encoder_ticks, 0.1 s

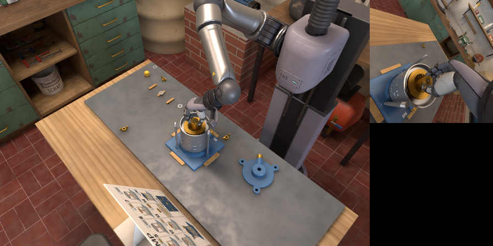R joints 129 25 51 107 -83 -93 142, 472 -121 1022, 1 0 -100, 26 -96 1, 18, tips 12 24 104, 20 55 105, 5 54 104, -8 36 47. Torso joints 785. Base. Camera 883 305 1755, -41 -47 -78, -73 68 -3
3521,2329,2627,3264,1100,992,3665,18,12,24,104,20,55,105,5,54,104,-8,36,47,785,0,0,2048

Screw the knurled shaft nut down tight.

3544,2382,2626,3339,1012,1055,3535,21,12,22,104,20,57,105,5,57,104,-8,36,47,786,0,0,2048
